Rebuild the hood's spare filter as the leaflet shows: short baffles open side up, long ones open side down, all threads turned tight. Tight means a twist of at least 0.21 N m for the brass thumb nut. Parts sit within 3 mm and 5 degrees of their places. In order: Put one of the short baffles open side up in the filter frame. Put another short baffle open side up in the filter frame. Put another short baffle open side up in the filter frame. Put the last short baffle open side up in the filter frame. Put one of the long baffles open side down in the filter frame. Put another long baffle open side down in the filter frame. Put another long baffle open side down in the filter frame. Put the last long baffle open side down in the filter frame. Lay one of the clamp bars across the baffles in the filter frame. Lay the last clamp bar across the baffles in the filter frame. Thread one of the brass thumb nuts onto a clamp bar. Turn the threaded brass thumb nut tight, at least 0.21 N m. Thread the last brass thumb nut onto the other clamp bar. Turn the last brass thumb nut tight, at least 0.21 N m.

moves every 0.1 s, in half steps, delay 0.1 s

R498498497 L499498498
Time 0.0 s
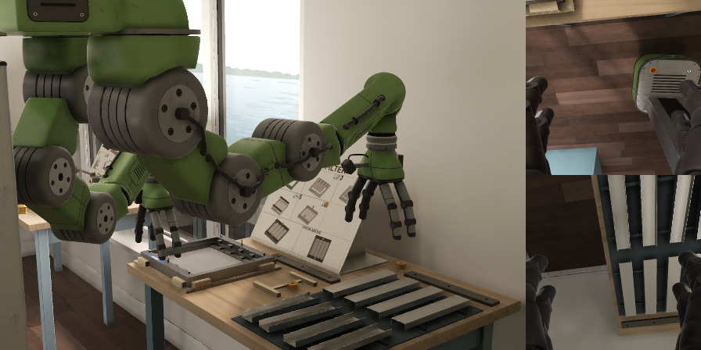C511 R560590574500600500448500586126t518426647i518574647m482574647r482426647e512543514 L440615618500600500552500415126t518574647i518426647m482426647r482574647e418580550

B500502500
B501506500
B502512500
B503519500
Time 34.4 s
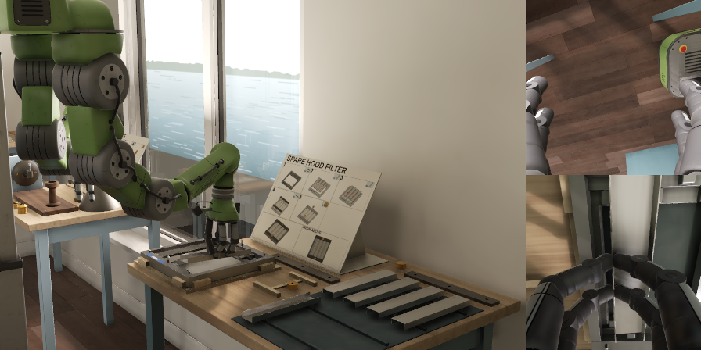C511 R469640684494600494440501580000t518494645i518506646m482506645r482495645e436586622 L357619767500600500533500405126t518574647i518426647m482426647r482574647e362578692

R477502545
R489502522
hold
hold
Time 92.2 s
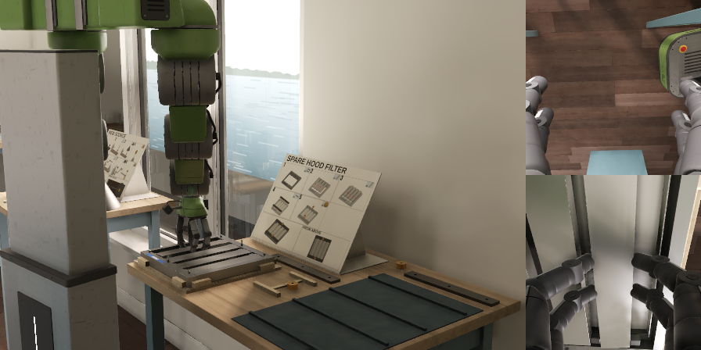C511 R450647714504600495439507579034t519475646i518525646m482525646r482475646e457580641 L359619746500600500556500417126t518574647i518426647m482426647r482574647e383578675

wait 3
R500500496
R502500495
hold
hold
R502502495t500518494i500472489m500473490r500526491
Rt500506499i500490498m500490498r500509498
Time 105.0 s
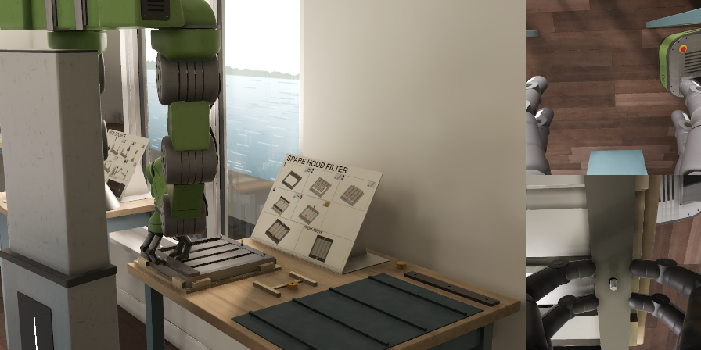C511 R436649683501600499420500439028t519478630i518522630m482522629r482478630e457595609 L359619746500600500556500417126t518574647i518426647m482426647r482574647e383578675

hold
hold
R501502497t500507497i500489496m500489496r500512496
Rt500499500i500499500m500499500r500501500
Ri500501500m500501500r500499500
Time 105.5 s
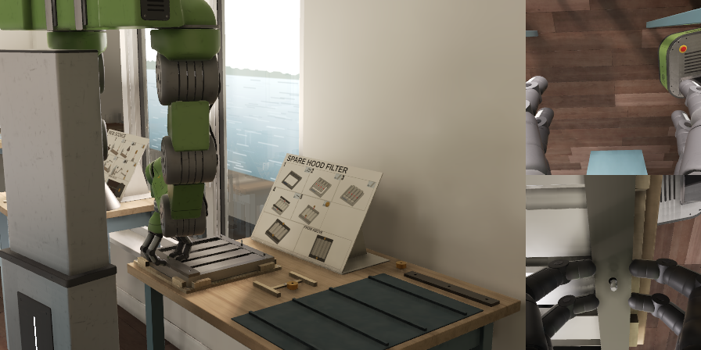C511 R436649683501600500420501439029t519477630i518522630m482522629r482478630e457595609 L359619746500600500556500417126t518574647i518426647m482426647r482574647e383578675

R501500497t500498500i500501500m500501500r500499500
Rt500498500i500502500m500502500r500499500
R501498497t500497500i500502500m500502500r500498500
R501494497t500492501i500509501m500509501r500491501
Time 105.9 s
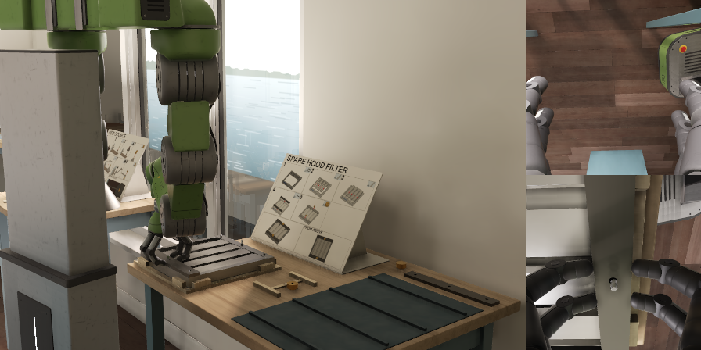C511 R436649683501600500420501439034t519474630i518525630m482525630r482475630e457595609 L359619746500600500556500417126t518574647i518426647m482426647r482574647e383578675

R499488498t500493502i500509502m500509502r500490502
R498480497i500507502m500507502r500493502
R503474496
R522474495
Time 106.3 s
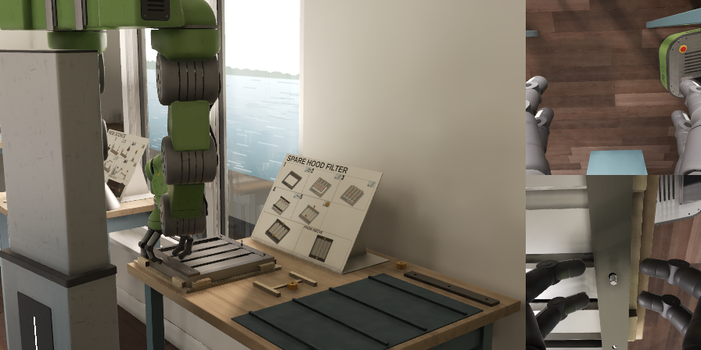C511 R436645682501600500420501439049t519467632i518533632m482533632r482467632e457595609 L359619746500600500556500417126t518574647i518426647m482426647r482574647e383578675

R545480491500498500500
R572490485
R593498482500498500500
R601500480500498500500
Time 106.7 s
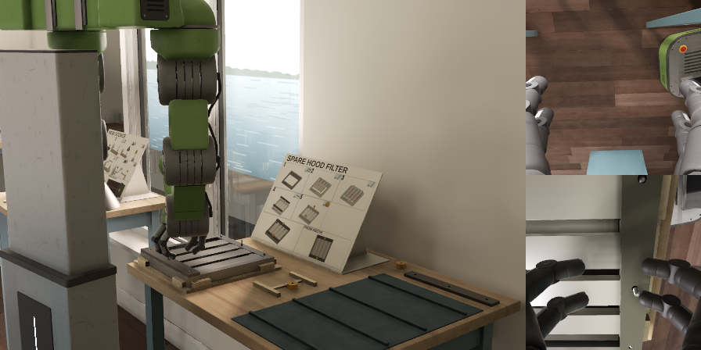C511 R450643680501600500421501438050t519467632i518533632m482533632r482467632e461595605 L359619746500600500556500417126t518574647i518426647m482426647r482574647e383578675

R603500479499498498500
R603500479499498498500
R604500481499496498500
R604500481
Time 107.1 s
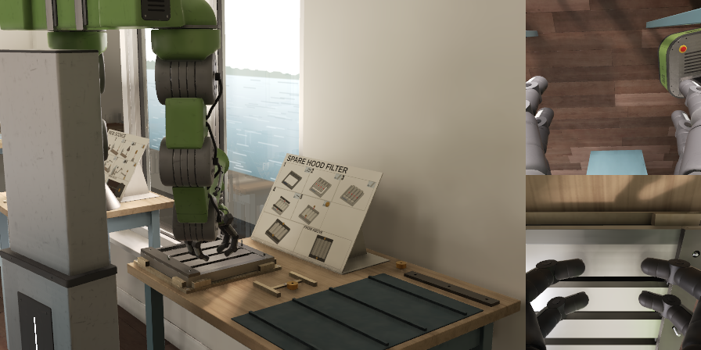C511 R472643676500600500423500437050t519467632i518533632m482533632r482467632e466596601 L359619746500600500556500417126t518574647i518426647m482426647r482574647e383578676

R604500481499498498500
R604500481
R604500481501498497500
R604498481501496497500
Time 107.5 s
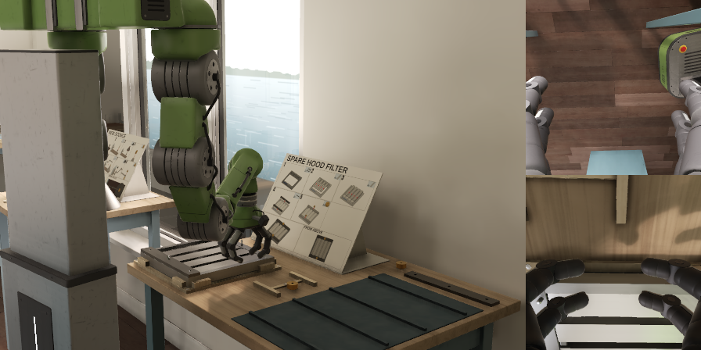C511 R495643673500600500423500436050t519467632i518533632m482533632r482467632e470595601 L359619746500600500556500417126t518574647i518426647m482426647r482574647e383578675

R603498479
R604498481500498500500
R604500481500498500500
R604500481499498498500
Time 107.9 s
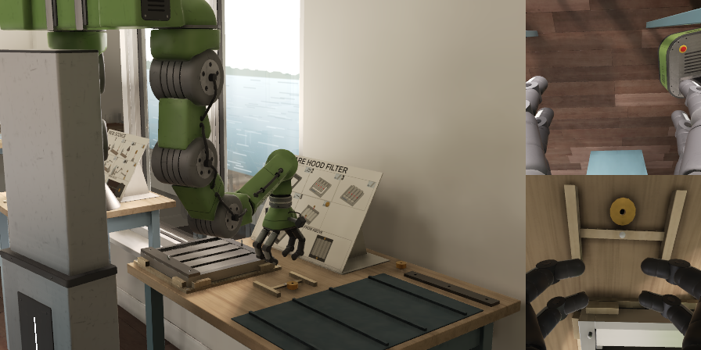C511 R517643669499600500425499434050t519467632i518533632m482533632r482467632e477593604 L359619746500600500556500417126t518574647i518426647m482426647r482574647e383578675

R604500481501498497500
R601498480501498497500
R601498480499496498500
R601498480
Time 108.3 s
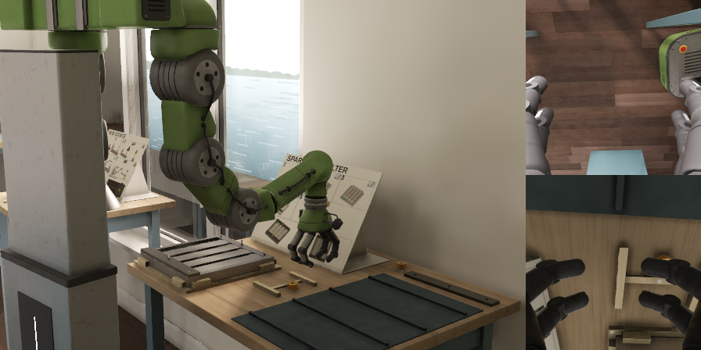C511 R539643665499600499426499432050t519467632i518533632m482533632r482467632e488590609 L359619746500600500556500417126t518574647i518426647m482426647r482574647e383578675

R597500480501498497500
R575508486
R547514490
R520512496
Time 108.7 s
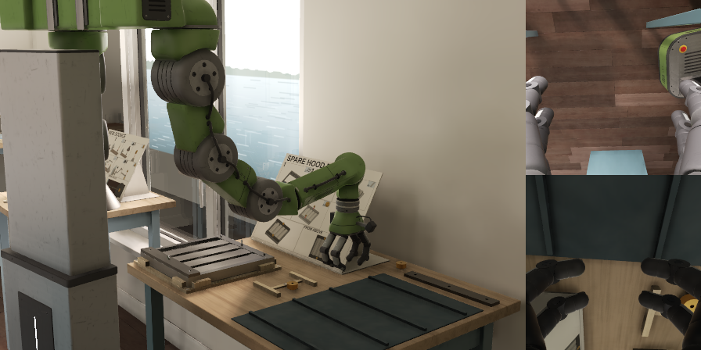C511 R556645662499600499427499432050t519467632i518533632m482533632r482467632e498586612 L359619746500600500556500417126t518574647i518426647m482426647r482574647e383578675

hold
R499498498
hold
hold
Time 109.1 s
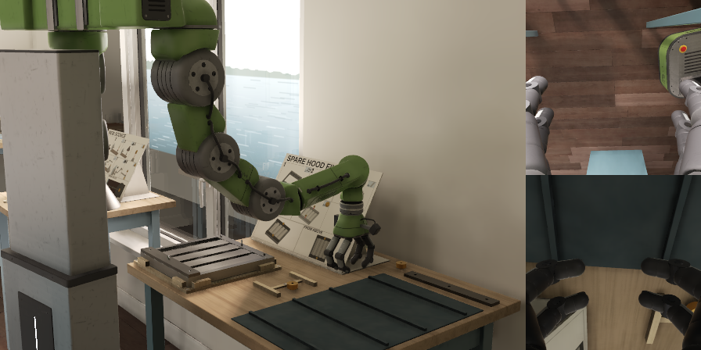C511 R557645662500600500427500432050t519467632i518533632m482533632r482467632e498586612 L359619746500600500556500417126t518574647i518426647m482426647r482574647e383578675

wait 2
R497500499
hold
R499498498
hold
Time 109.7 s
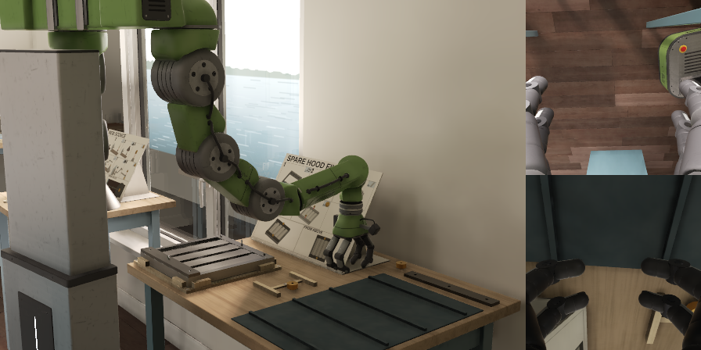C511 R556646662500600500427500432050t519467632i518533632m482533632r482467632e498586612 L359619746500600500556500417126t518574647i518426647m482426647r482574647e383578675

hold
B503498499
B510492497
B520484495
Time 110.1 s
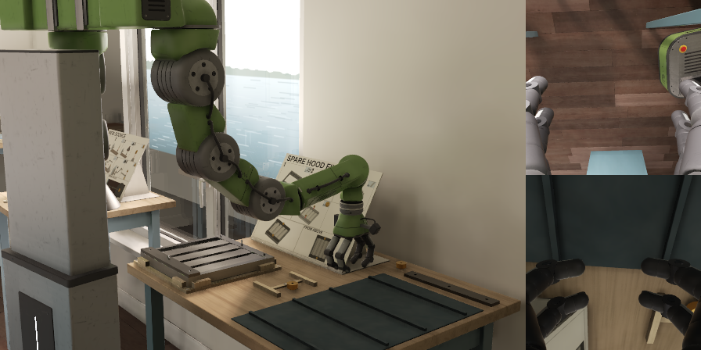C511 R558645662501600500427500432050t519467632i518533632m482533632r482467632e500586612 L360619746500600500556500417126t518574647i518426647m482426647r482574647e385578676

B529476492
B538469489
B544464487
B548461487
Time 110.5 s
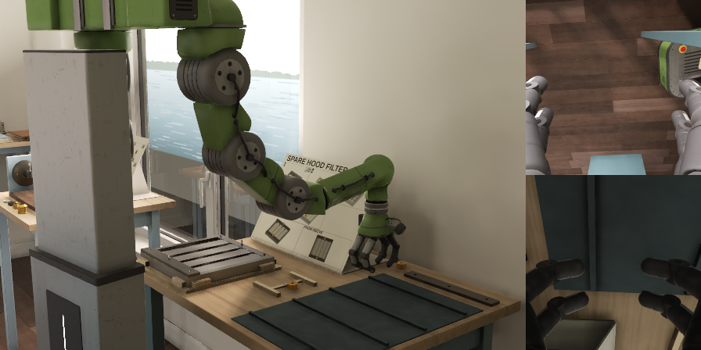C511 R580645660500600500425500434050t519467632i518533632m482533632r482467632e520586612 L385619750500600500553500415126t518574647i518426647m482426647r482574647e407578679

B548460486
B547462487
B542466488
B536471490
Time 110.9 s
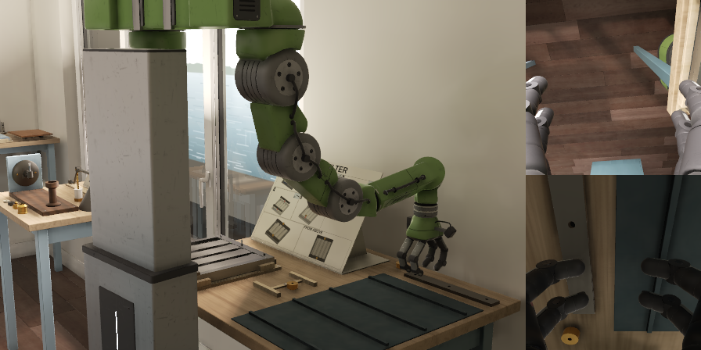C511 R609646657500600500422500437050t519467632i518533632m482533632r482467632e546586612 L418619755500600500550500413126t518574647i518426647m482426647r482574647e436578683

B528477491
R495496498 B518485494
B508493498
hold
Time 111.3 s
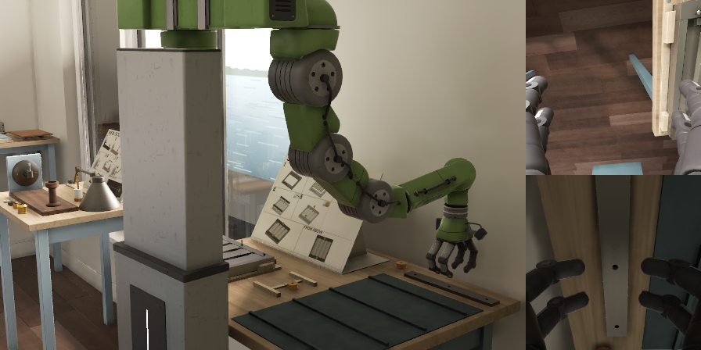C511 R621646655500600500421500439050t519467632i518533632m482533632r482467632e557586610 L432619756499600500548500413126t518574647i518426647m482426647r482574647e448578684

hold
hold
hold
hold
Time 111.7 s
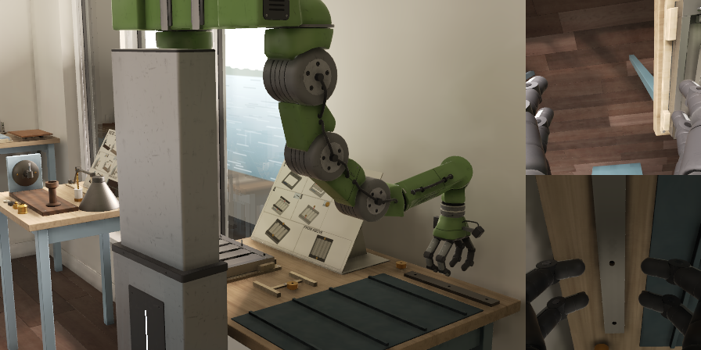C511 R619645656500600500421500439050t519467632i518533632m482533632r482467632e557586611 L429619756500600500549500413126t518574647i518426647m482426647r482574647e448578684

hold
hold
hold
hold
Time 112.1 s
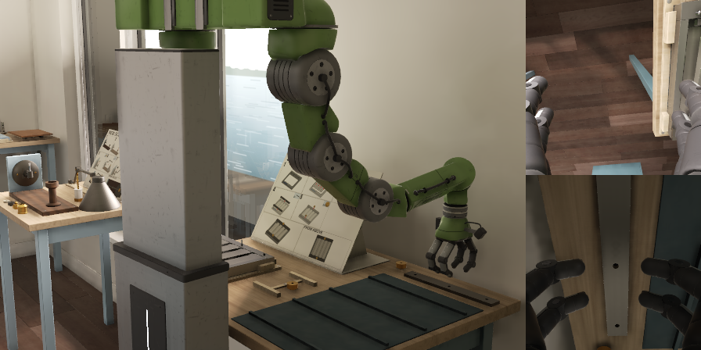C511 R620646656500600500421500439050t519467632i518533632m482533632r482467632e557586611 L431619756500600500549500413126t518574647i518426647m482426647r482574647e448578684

R501516497
R507534496
R507526496
R503508498
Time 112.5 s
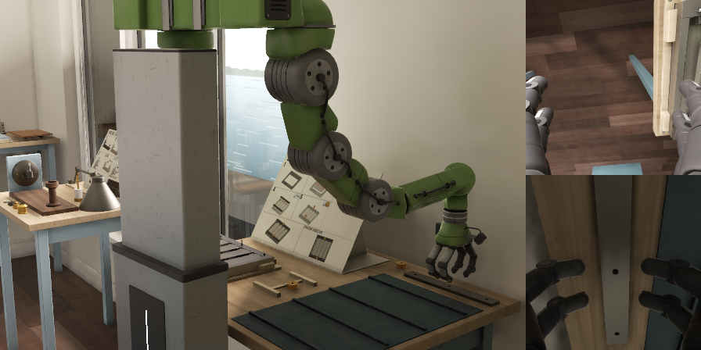C511 R621650655500600500421500439050t519467632i518533632m482533632r482467632e558586611 L430619756500600500549500413126t518574647i518426647m482426647r482574647e448578684

hold
hold
hold
hold
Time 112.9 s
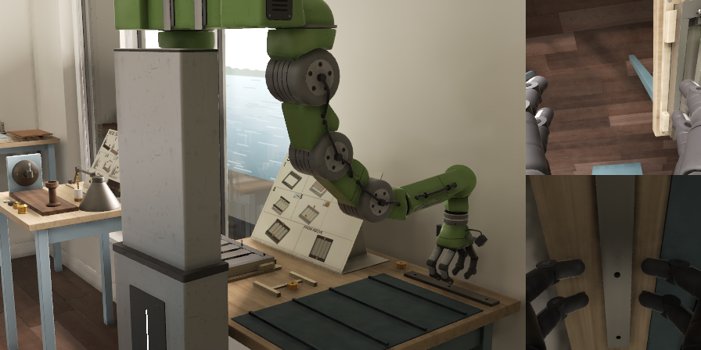C511 R621650655500600500421500439050t519467632i518533632m482533632r482467632e558586611 L430619756500600500549500413126t518574647i518426647m482426647r482574647e448578684

R493504499t499501499i500499499m500499499r500501499
R488510502
R489516501
R495522498t500500499i500500499
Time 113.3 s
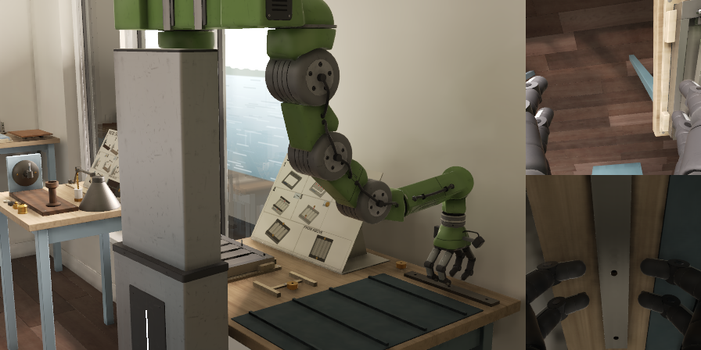C511 R619652656500600500421500439048t518468631i518532631m482532631r482468631e556587611 L430619756500600500549500413126t518574647i518426647m482426647r482574647e448578684

R498524497r500500499
R501522497
R499516498
R499510498
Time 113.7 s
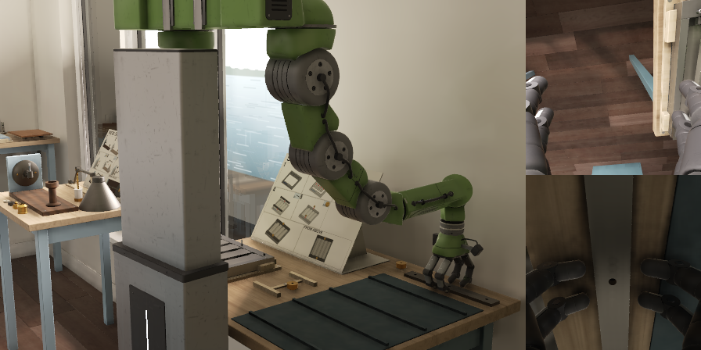C511 R619657656500600500421500439048t518468630i518532631m482532631r482468630e557588611 L430619756500600500549500413126t518574647i518426647m482426647r482574647e448578684

hold
hold
Rt500502500i500497500m500497500r500503500
Rt500504500i500495500m500495500r500505500
hold
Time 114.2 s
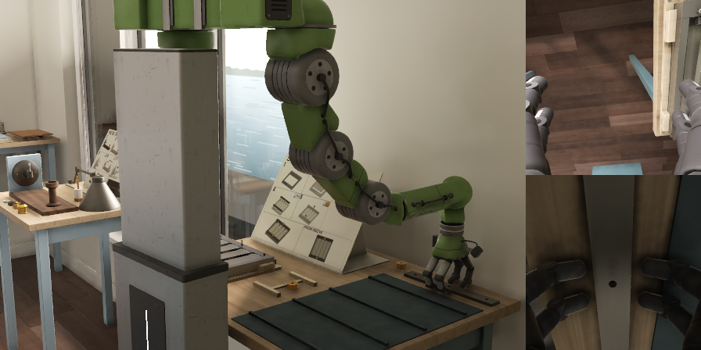C511 R619658656500600500421500439046t518469630i518531630m482531630r482469630e557588611 L430619756500600500549500413126t518574647i518426647m482426647r482574647e448578684

Rt500506500i500495500m500495500r500505500
Rt500505500i500495500m500495500r500505500
Ri500495500m500495500r500505500
Rt500499500i500495500m500495500r500505500
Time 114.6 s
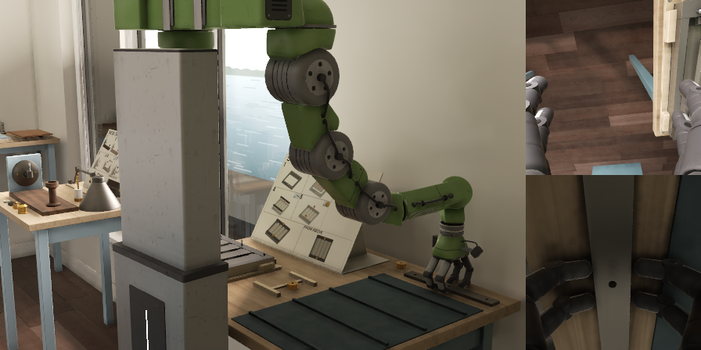C511 R619658656500600500421500439034t518475630i518525630m482525630r482475630e557588611 L430619756500600500549500413126t518574647i518426647m482426647r482574647e448578684

Rt500497500i500495500m500495500r500505500
Rt500500499i500496498m500496498r500504498
Rt500507497i500488494m500488494r500513494
Rt500514494i500481489m500480489r500521489
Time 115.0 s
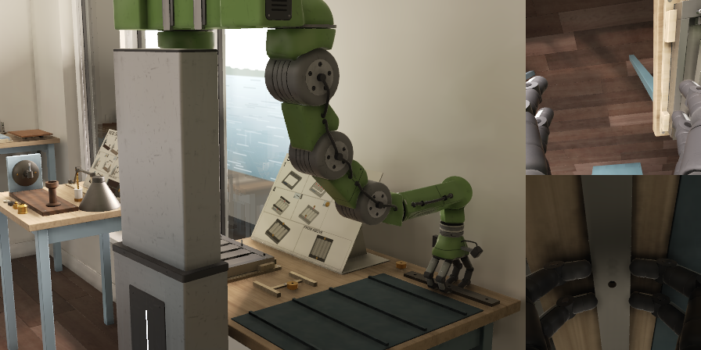C511 R619658656500600500421500439031t518475630i518522630m482522630r482476630e556588611 L430619756500600500549500413126t518574647i518426647m482426647r482574647e448578684

Rt500513494i500480489m500479489r500522488
hold
hold
hold
Rr500521489
hold
R499496498
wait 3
R501496497
R501490497
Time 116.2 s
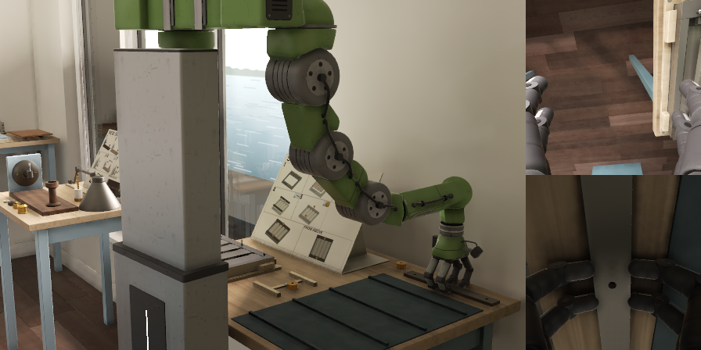C511 R619658656500600500421500439029t518477629i518521629m482522629r482477629e556588611 L430619756500600500549500413126t518574647i518426647m482426647r482574647e448578684

R499460498
R494430497
R470416496
R442420494
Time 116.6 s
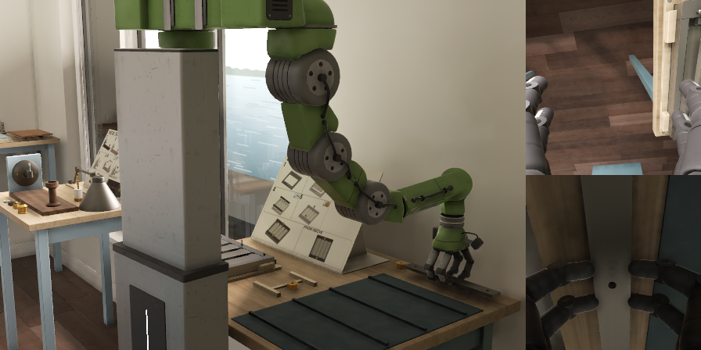C511 R618648655501600500421500439029t518477629i518521629m482522629r482477629e554588609 L431619756500600500549500413126t518574647i518426647m482426647r482574647e448578684

R413446491
R396476489
R387494490
R387498490
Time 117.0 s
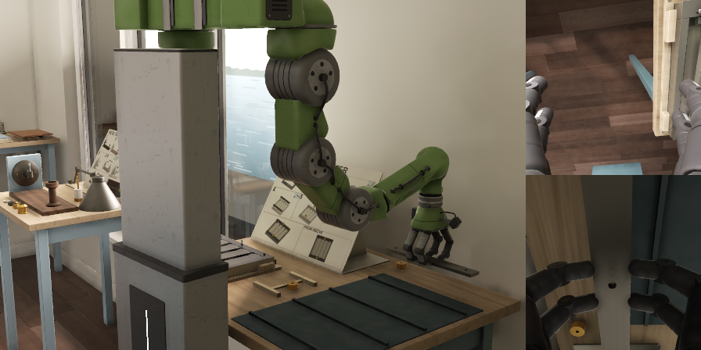C511 R599639654501600500421501439029t518477629i518521629m482522629r482477629e539592602 L430619756500600500549500413126t518574647i518426647m482426647r482574647e448578684

R386500493
R386502497
R386500504
R385500516
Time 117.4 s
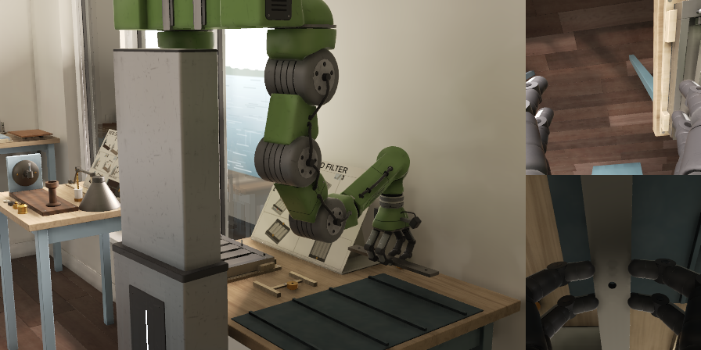C511 R575639653501600500421501439029t518477629i518521629m482522629r482477629e527594593 L430619756500600500549500413126t518574647i518426647m482426647r482574647e448578684

R389500527
R395500538
R399500549
R402498559
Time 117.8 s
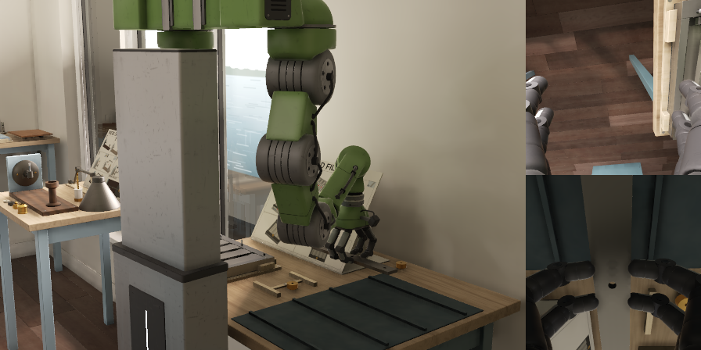C511 R551639660501600499421501439029t518477629i518521629m482521629r482477629e523595592 L430619756500600500549500413126t518574647i518426647m482426647r482574647e448578684

R406498566
R412498572
R413498574
R415496573
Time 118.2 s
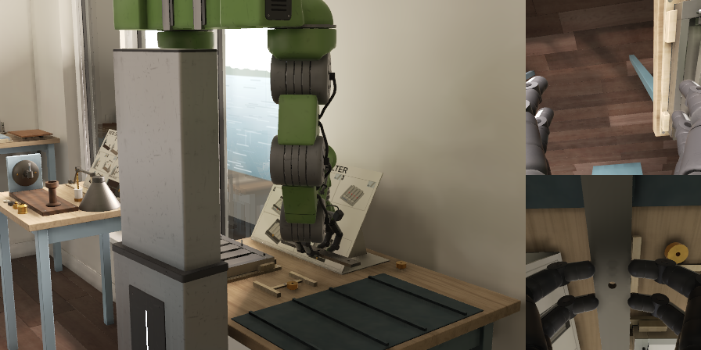C511 R532639675501600499421500439029t518477629i518521629m482521629r482477629e522595603 L430619756500600500549500413126t518574647i518426647m482426647r482574647e448578684

R415496573
R414496575
R414496575
R413496574504502503500
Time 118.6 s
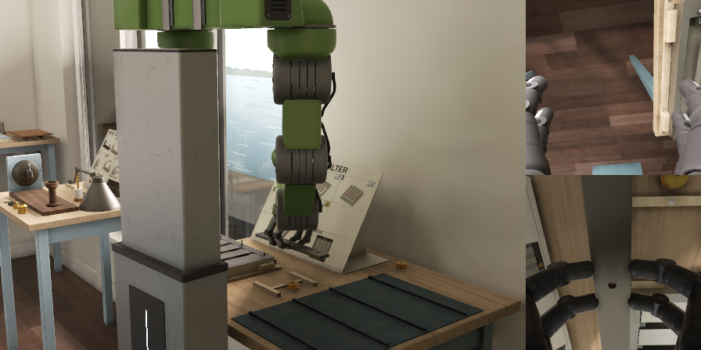C511 R514639691501600499421500439029t518477629i518521629m482521629r482477629e518591619 L430619756500600500549500413126t518574647i518426647m482426647r482574647e448578684

R413496574
R414496575
R416494574
R418496571
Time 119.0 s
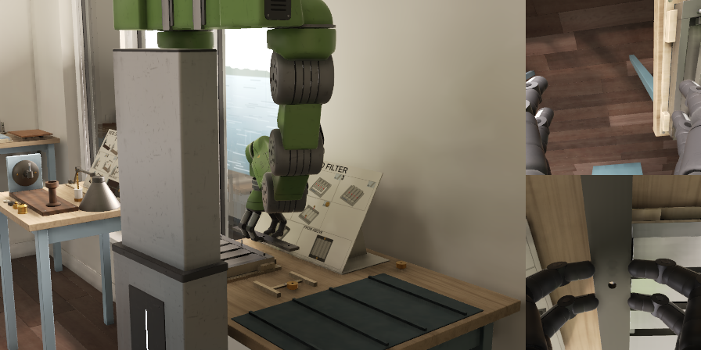C511 R496639708501600499420500439029t518477629i518521629m482521629r482477629e510583635 L430619756500600500549500413126t518574647i518426647m482426647r482574647e448578684

R438508553
R462518530
R481514511
R494502501
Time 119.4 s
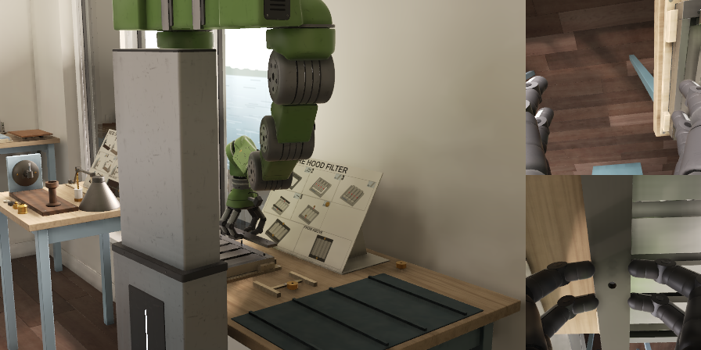C511 R484642718501600499420500439029t518477629i518521629m482521629r482477629e505576644 L430620756500600500549500413126t518574647i518426647m482426647r482574647e448578684

hold
hold
R499506498502502499500
R499516498501502497500
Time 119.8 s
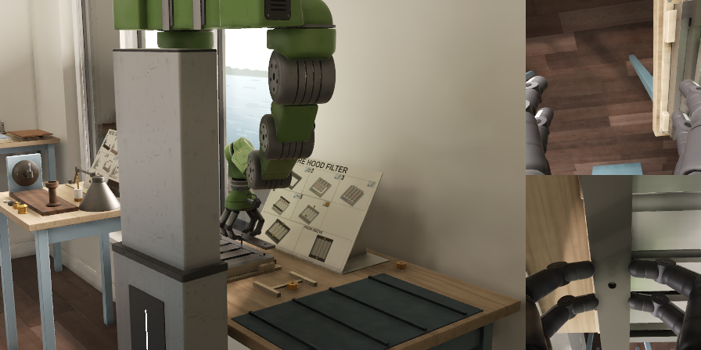C511 R484642718500600500420500440029t518477629i518521629m482521629r482477629e505576643 L430619756500600500549500413126t518574647i518426647m482426647r482574647e448578684

R499518498
R499514498t500512493i500481490
R501514497
R501512497
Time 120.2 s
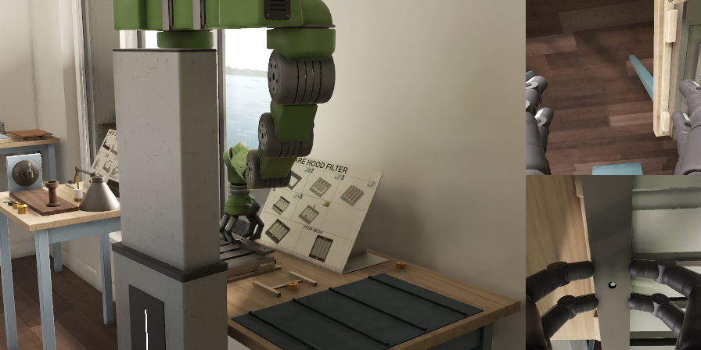C511 R484647718501600500420501440029t518477629i518521629m482522629r482477629e504576644 L430619756500600500549500413126t518574647i518426647m482426647r482574647e448578684

R501508497
R500506496
R501504497
hold
